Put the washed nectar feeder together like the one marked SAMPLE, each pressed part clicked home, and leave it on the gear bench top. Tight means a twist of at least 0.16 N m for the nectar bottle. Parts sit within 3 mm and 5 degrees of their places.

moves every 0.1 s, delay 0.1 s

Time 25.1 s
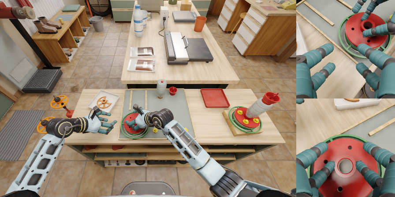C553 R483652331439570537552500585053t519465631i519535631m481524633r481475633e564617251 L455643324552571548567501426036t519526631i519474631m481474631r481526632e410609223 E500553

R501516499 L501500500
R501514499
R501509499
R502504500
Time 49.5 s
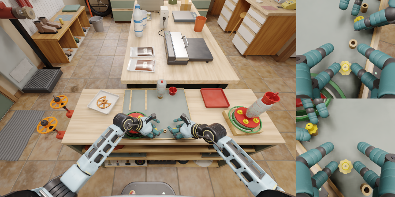C553 R537658322450573546567500574035t519474631i519526631m481521631r481479631e597608229 L514658321566572521531500405036t519526631i519474631m481486631r481514631e434618246 E500553

Lm500514496r500487497
Lr500486496
hold
hold
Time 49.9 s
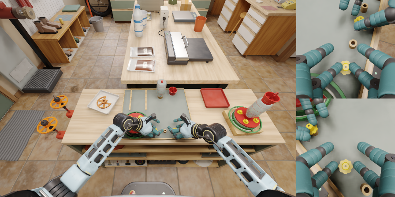C553 R537658322450573546567500574035t519474631i519526631m481521631r481479631e597608229 L514658321566572521531500405036t519526631i519474631m481488632r481513632e434618246 E500553

hold
Rm500488499r500512499
hold
Rm500488498r500513498
Rm500488497r500512497
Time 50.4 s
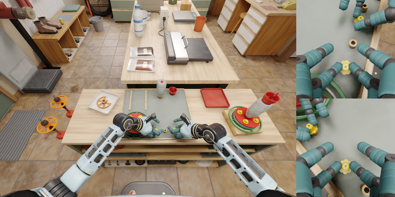C553 R537658323450573546567500574035t519474631i519526631m481513631r481486631e597608229 L514658321566572521531500405036t519526631i519474631m481488632r481513632e434618247 E500553

Rm500486496r500514496
hold
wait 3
L500489499
L499478499
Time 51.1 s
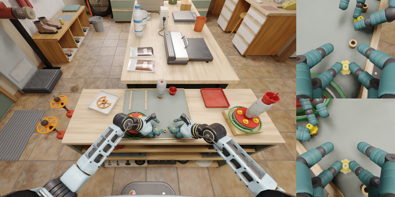C553 R537658323450573546567500574035t519474631i519526631m481512632r481487632e597608229 L514658321566572521531500405036t519526631i519474631m481488632r481513632e434618247 E500553

L493465500501498500500
L485458501501495500500e492499497
L469462502500491500500e486499489
L453471503500486500500e480498480
